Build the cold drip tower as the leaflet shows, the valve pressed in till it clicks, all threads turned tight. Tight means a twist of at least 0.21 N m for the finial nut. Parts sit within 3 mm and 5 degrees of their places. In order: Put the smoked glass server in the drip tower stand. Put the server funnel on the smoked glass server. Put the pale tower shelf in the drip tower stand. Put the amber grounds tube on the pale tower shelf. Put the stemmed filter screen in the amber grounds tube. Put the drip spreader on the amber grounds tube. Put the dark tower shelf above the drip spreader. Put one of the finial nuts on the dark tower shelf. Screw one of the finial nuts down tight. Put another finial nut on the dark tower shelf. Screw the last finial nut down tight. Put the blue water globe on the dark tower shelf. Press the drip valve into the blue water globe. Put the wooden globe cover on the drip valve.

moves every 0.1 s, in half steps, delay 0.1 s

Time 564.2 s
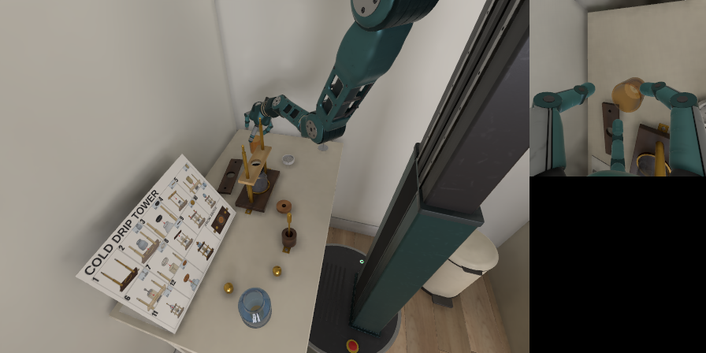C544 R475660481465590526564544437076t500453652i540523653m460523653e534599397

R501548498
R500550500
R500542500
R500532500t500503500i498499500m502499500
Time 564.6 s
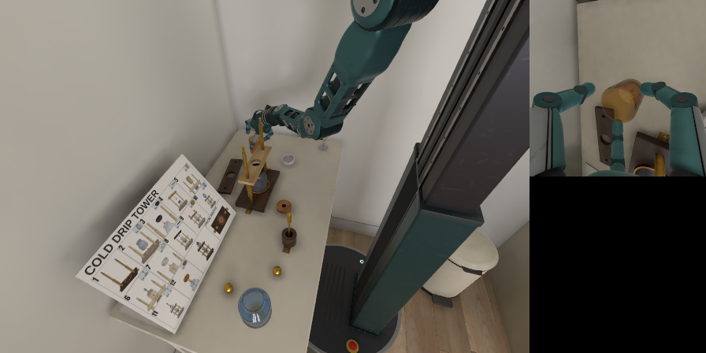C544 R475670480464590526564544437076t500453652i540523653m460523653e532597400

R500524500500500500500i496498499m504498499
R500518500t500507499i491495498m509495498
R500508500t500501500i498499500m502499500
Ri502501501m498501501
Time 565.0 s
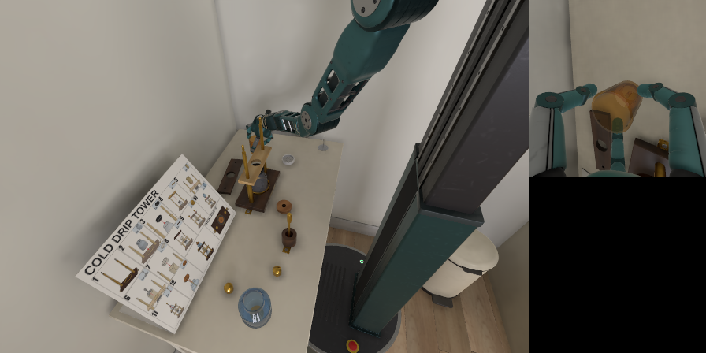C544 R475674480464590526564544436063t500458652i534520651m466519652e531595403

hold
Rt500502500i498499500m503499500
Rt500504501i496497500m505497500
hold
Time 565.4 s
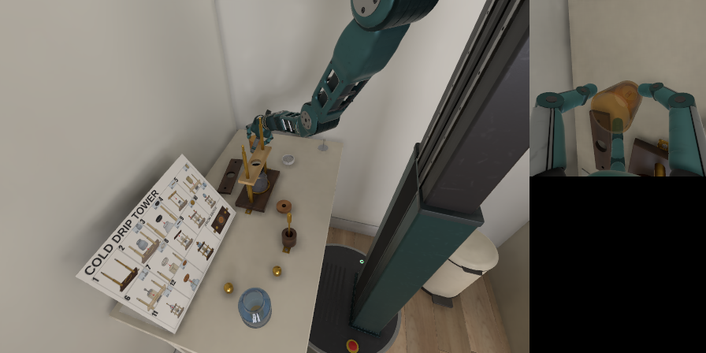C544 R475674480464590526564544437065t500459652i535520652m465520653e531595403

Rt500505500i496498500m505497500
Rt500506500i499499500m505497500
R500500500t500506500m501500500
Rt500503499i495497499m505497498
Rt500506498i489494497m510494497
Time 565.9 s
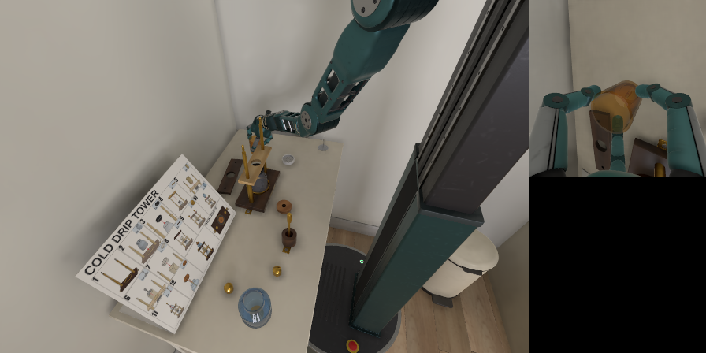C544 R475674480464590526564544437059t500463653i534520653m468519653e531595403

Rt500510496i484491495m516491494
hold
hold
Ri485492495m515492495
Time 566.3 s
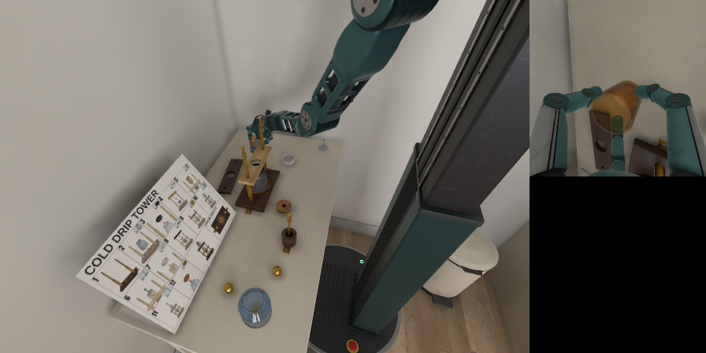C544 R475674480465590526564543436055t500465652i533519652m469518652e531595403

Rt500508498i484492495m515492495
Ri484492495m515492495
hold
R500496500i484492495m516493495
R500478500i484492495m516493495
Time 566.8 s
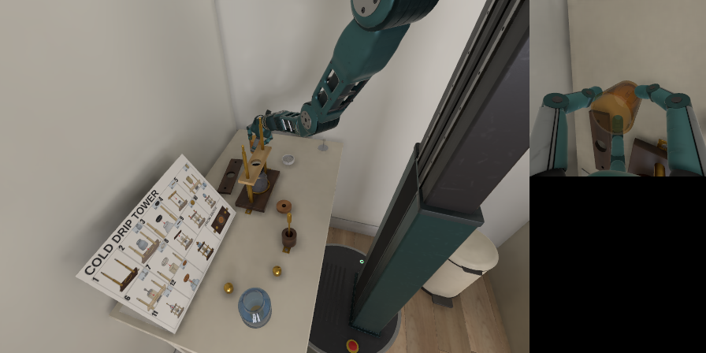C544 R475674480465590526564543436055t500465652i532519652m469518652e531595403

R498458499i484493495m516493495
R501438498i484493495m516493495
R500424494i484493495m516493495
R501410492i484493495m516493495
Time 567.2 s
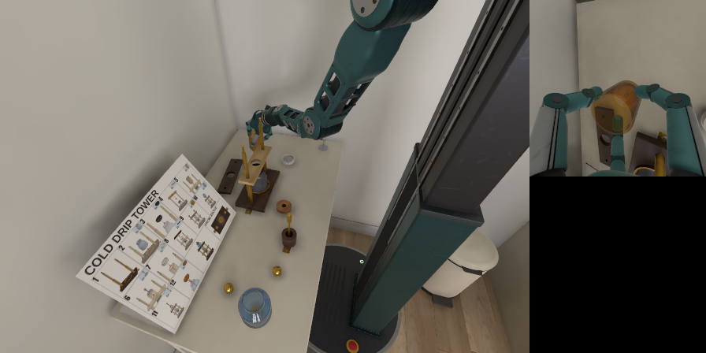C544 R475664480465590526564544437055t500465651i532519652m469518652e534599396

R500400487i484493495m516493495
R502394482500494500500i484493495m516494495
R500394477502488501500i484493495m516494495
R500394470504484501500i484493495m516494495
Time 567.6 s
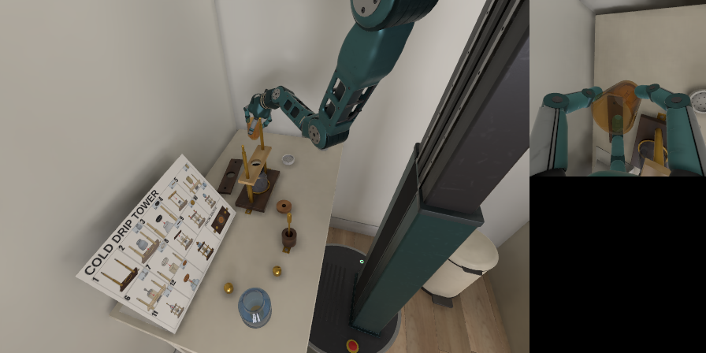C544 R476643477464590525566544439055t500465651i532519652m469518652e536601391

R500396464504480501500i483493495m516494495
R498398459502478501500i483494495m517494495
R496400452502476501500i483494495m517494495
R495404445504474501500i483494495m517494495
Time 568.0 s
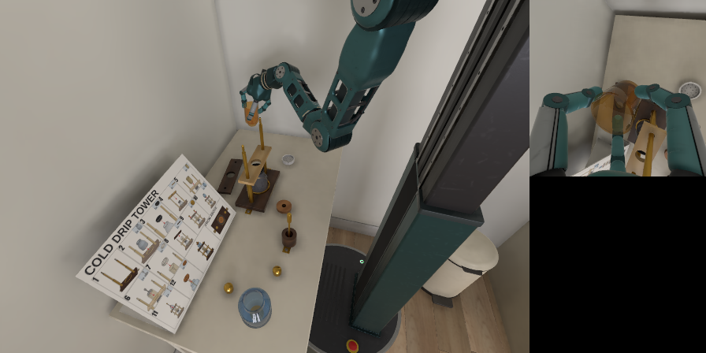C544 R476622469460589523573545449055t500465651i532519652m469518652e537601390

R495408438504474501500i483494495m517495495
R492414429502472501500i483494495m517495495
R491422420500472500500i483494495m517495495
R490436411499472497500i483494495m517495495
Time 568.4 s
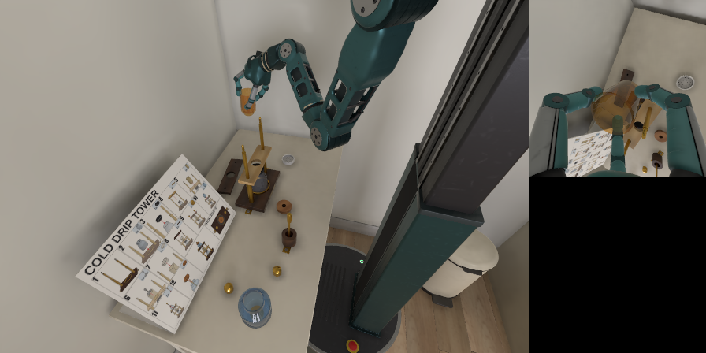C544 R475603455456588517581547464055t500465651i532519652m469518652e536601391

R493454404499472497500t500507499i483494495m517495495
R501480400499470497500i483494495m517495495
R509508399497470497500i482494495m517495495
R518546417497472497500t500507498i482494495m517495495
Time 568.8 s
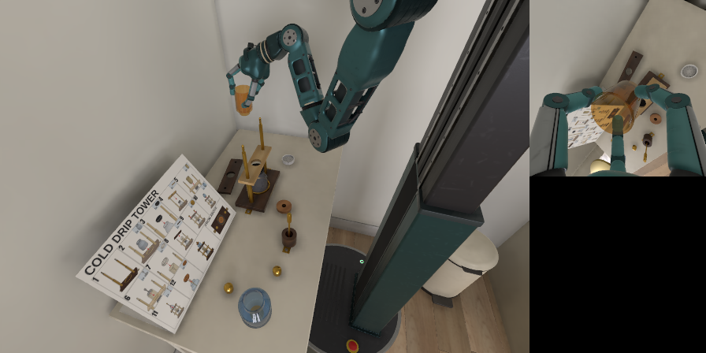C544 R474596435456589509587545480055t500465652i532519652m469518652e537602386

R524576441495474496500i482494495m518495495
R521594465494476498500i482494495m517495495
R514598480494478498500i482494495m517495495
R506594489497482497500i482495495m518495495
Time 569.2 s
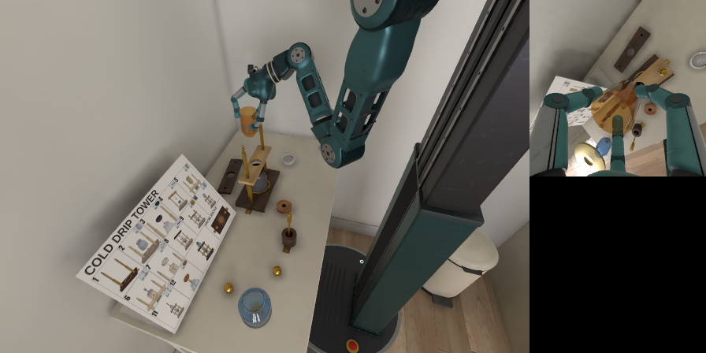C544 R479612423457590499590543495055t500465652i532519652m469518652e545605373

R504580495499486497500i482495494m518495494
R503564499499488497500i482495495m518495495
R501550498498492499500i482495495m518495495
R500540500498494499500t500506499i482495495m518495495
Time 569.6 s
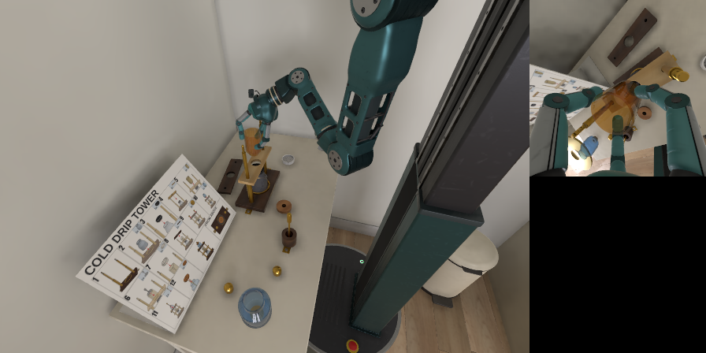C544 R479628422460591493591541504055t500465652i532519652m469518652e546605371

R500532500i482495495m518496495
R500518500i482495495m518496495
Ri482495494m518496494
Ri482495494m518496494
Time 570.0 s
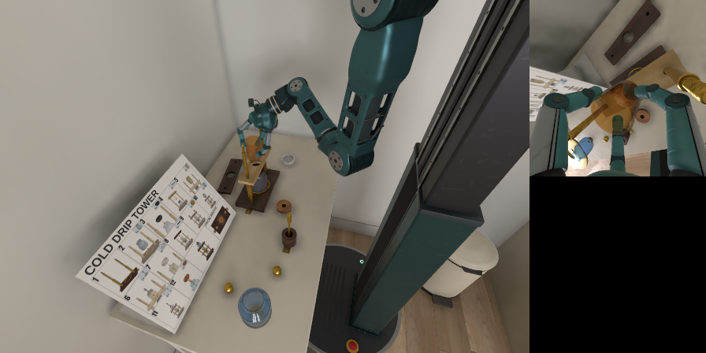C544 R479634422460591491591541505055t500465652i532519652m469518652e546605370

Ri482495494m518496494
R502500501i483496495m517496495
R502504501501500498500i483496495m517496495
R503508499501500496500i483496495m517496495
R503510499i482496495m517496495
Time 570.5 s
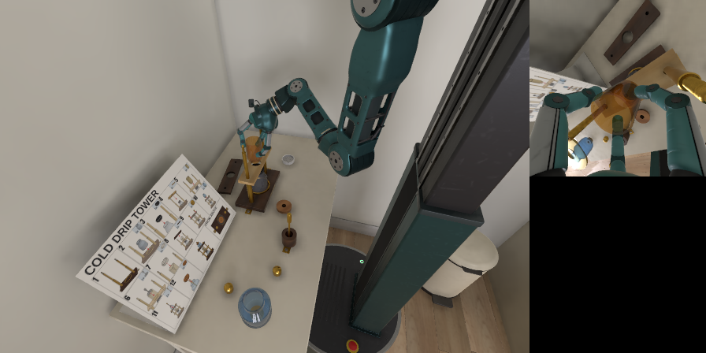C544 R480635422461592492592540505055t500465652i532519652m469518652e547605370

R501510498i482496495m517496495
R500510500t500506499i482496495m517496495
R500510500i482496495m517497495
R500510500i482496495m517497495
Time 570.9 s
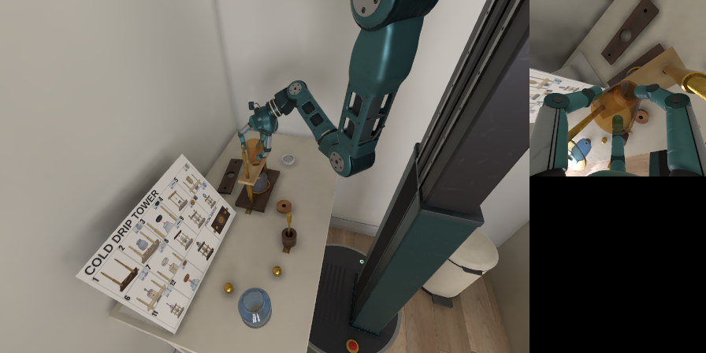C544 R480637422461592492592539505055t500465652i532518652m469518652e547605369

R500510500i482496495m517497495
R500510500i482496495m518497495
R500510500i482496495m518497495
R500510500i482496495m518497495
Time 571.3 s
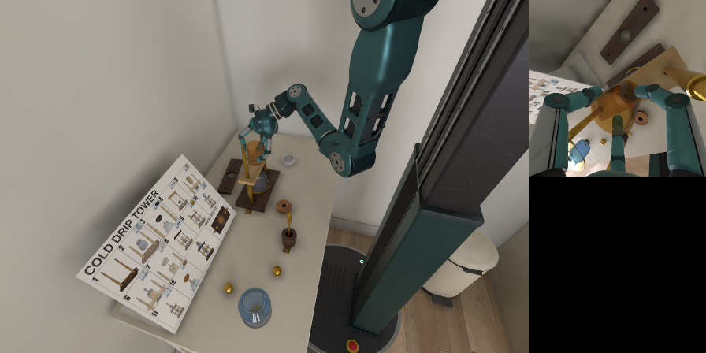C544 R480640422461592492592539505055t500465652i532518652m469518652e547605369

R500510500t500505499i482496495m517497495
Ri482496495m517497495
Ri482496495m517497495
Ri482496495m517497495
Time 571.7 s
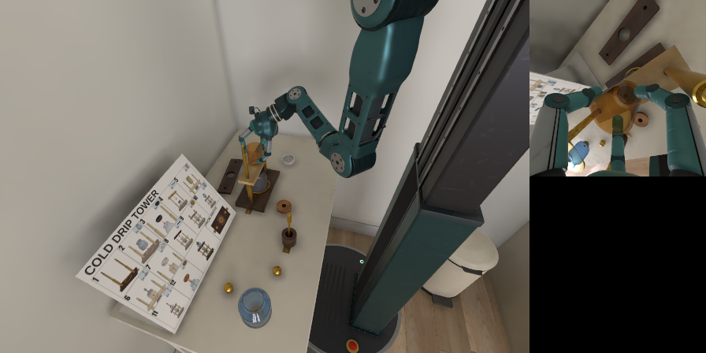C544 R480641422461592492592539505055t500465652i532518652m469518652e547605369

R500502500i482496495m517497495
R500504500t500504499i486496496m513496496
Rt500502500i494499499m505499499
R500504500t500499500i501500500m499500500
Ri501501500
R500502500t500498500i502501500m499501500
R500500500t500498500i502501500m498501500
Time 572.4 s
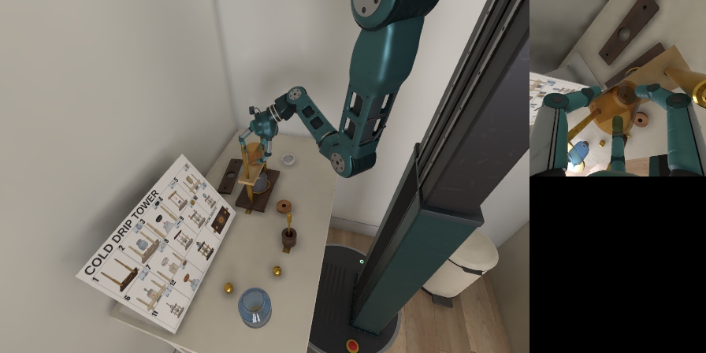C544 R480641422461592492592539505059t500463652i534519652m468519652e547605369

R500496500t500494500i504503500m495503500
R500486500t500490500i508504500m491505500
R502474501i506503500m493504500
R502458501502500501500
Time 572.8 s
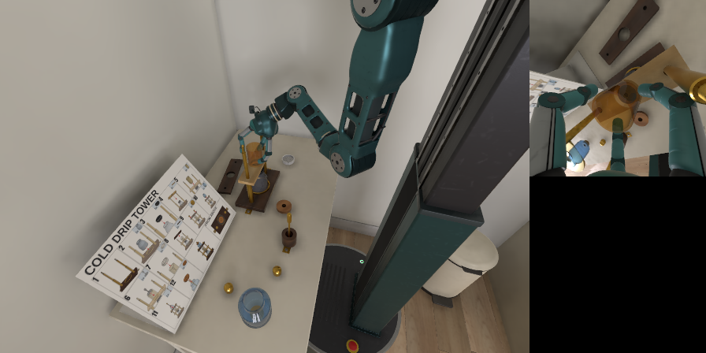C544 R480639422461592492592539505075t500454653i540523652m461523652e547605369

R502448501504498501500t500503500i498499500m502499500
R514440497516490508500t500510500i492496500m508495500
R530440494529482515500t500512500i490494500m510494500
R549446495540478519500t500512500i490494500m510494500
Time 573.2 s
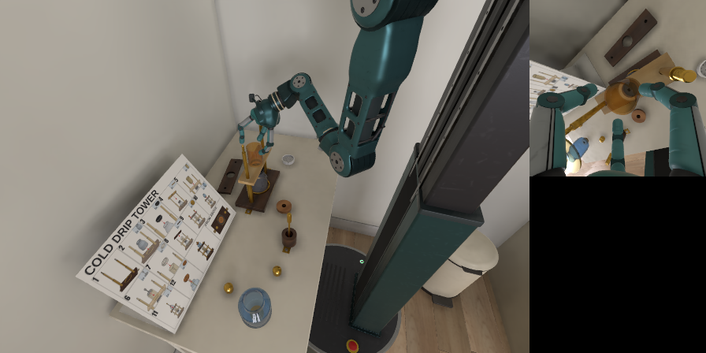C544 R483627422456590500589543516063t500461653i535520652m466520652e548605367

R559454501547476517500t500512500i490494500m510494500
R561470514550476514500t500512500i490494500m510494500
R555488529550474510500t500510500i490494500m510494500
R542506543552476504500t500505500i496498500m504498500
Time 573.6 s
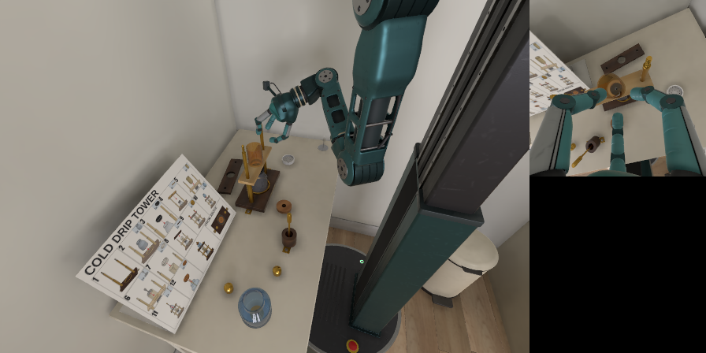C544 R495619425445580522578541546036t500476653i523513652m477513652e549605360

R530518552554476498500t500503500i496498500m504498500
R523524553553478494500t500503499i497498499m503498499
R520524554553478490500t500506498i493496497m507496497
R521522553552478485500t500501500i499500500m501500500
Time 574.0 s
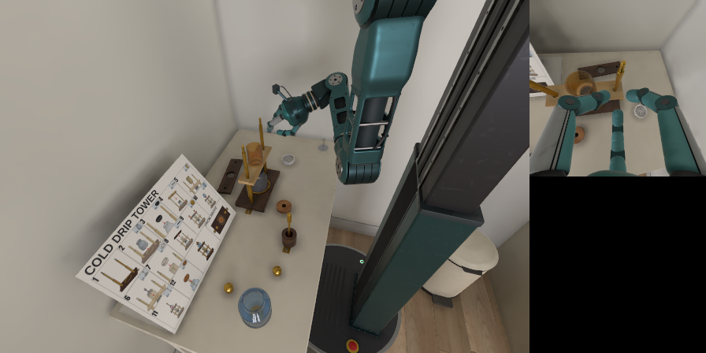C544 R500623436442569542569516570025t500480652i519511651m482511652e548605361

R522520551552478481500t500503499i496498499m504498499
R523520549549480476500t500497501i502501502m498501502
R524518545549480471500
R525516543546480468500
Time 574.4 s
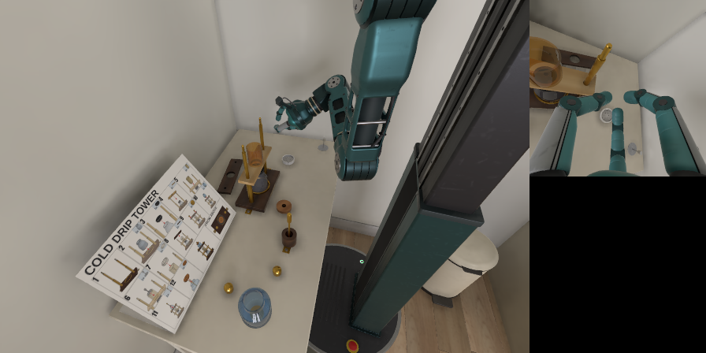C544 R505627447444561557557477579024t500480652i518510652m483510652e548605364

R527514542541480464500
R528514540538480461500
R529514536535480457500
R529512536531480456500
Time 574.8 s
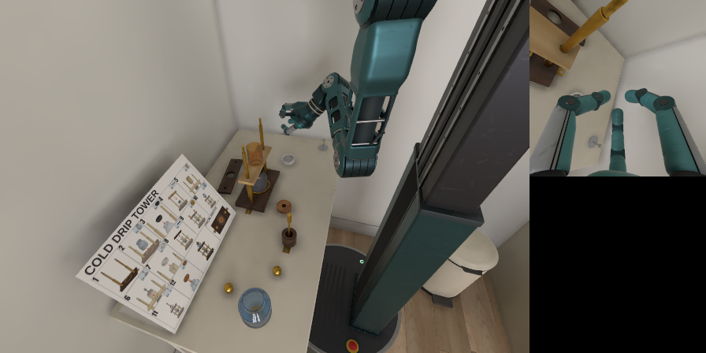C544 R512631456451558566533442575026t500479652i519511653m482511653e548605367

R530510534530478453500
R531512533524478451500
R533512531521476450500
R531512531517476449500
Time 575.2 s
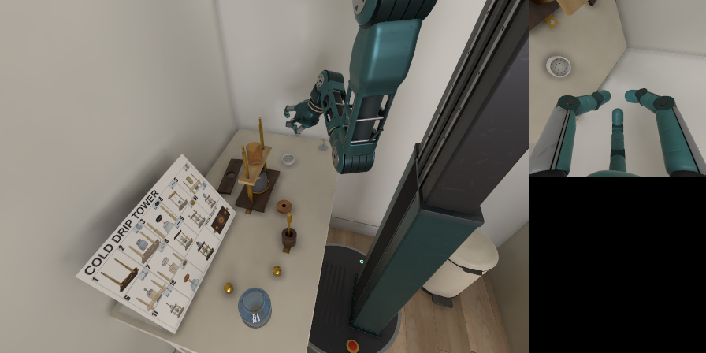C544 R518633463460560569497424565026t500479652i519511653m482511653e547605372

R532512529514474450500
R532510529512474449500
R533510527508472450500
R531512526503470450500
